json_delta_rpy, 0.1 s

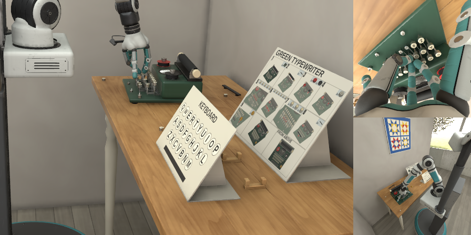R 452 251 85, 26 -2 -97, 96 -7 26, 5, tips 0 -10 147, 113 -37 129, 7 9 147, -7 8 147, -113 -37 129. Base. Camera 26 -1667 580, 27 90 -33, 96 -27 7

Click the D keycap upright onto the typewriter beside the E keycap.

{"arm": {"position": {"x": -0.1, "y": 5.9, "z": -2.8}, "rotation": {"roll": 0.0, "pitch": 0.0, "yaw": -5.4}, "grip": 0.02}}
